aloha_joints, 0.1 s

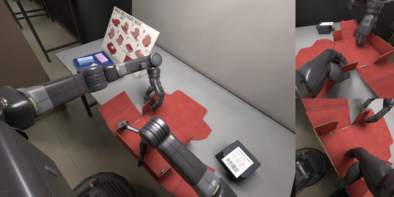R joints 68 23 -79 119 61 -97 63, 315 -20 44, -40 -21 -89, 79 41 -45, 96, tips 15 -9 122, 21 106 124, 4 107 125, -13 107 122, -28 104 102. L joints 71 15 -55 36 100 -104 -57, 506 127 59, -54 0 -84, -3 100 2, 27, tips 15 -25 124, 21 -67 126, 4 -67 125, -12 -67 122, -28 -72 109. Torso joints 298. Base. Camera 148 -109 635, 52 36 -78, 68 -73 11
[1.239, 0.264, -0.964, 0.627, 1.748, -1.814, -0.993, 0.28, 0.015, -0.025, 0.124, 0.021, -0.067, 0.126, 0.004, -0.067, 0.125, -0.012, -0.067, 0.122, -0.028, -0.072, 0.109, 1.187, 0.404, -1.387, 2.069, 1.071, -1.687, 1.095, 1.00, 0.015, -0.009, 0.122, 0.021, 0.106, 0.124, 0.004, 0.107, 0.125, -0.013, 0.107, 0.122, -0.028, 0.104, 0.102, 0.298, 0.000, 0.000, 0.000]

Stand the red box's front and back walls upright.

[1.242, 0.258, -0.964, 0.619, 1.747, -1.814, -0.995, 0.19, 0.015, -0.029, 0.124, 0.021, -0.061, 0.126, 0.004, -0.062, 0.125, -0.012, -0.061, 0.122, -0.028, -0.067, 0.109, 1.174, 0.402, -1.396, 2.048, 1.094, -1.689, 1.082, 1.00, 0.016, -0.008, 0.123, 0.021, 0.106, 0.124, 0.005, 0.107, 0.126, -0.013, 0.107, 0.122, -0.028, 0.104, 0.102, 0.298, 0.000, 0.000, 0.000]
